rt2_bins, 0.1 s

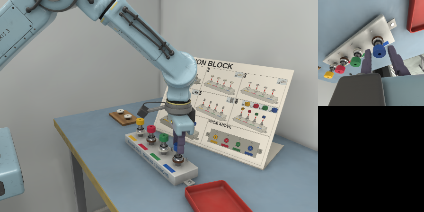R 553 -290 92, -1 0 -100, -38 -93 0, 36. Camera 161 -804 427, 51 79 -34, 84 -54 0

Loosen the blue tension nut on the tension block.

0 130 126 127 128 128 83 129
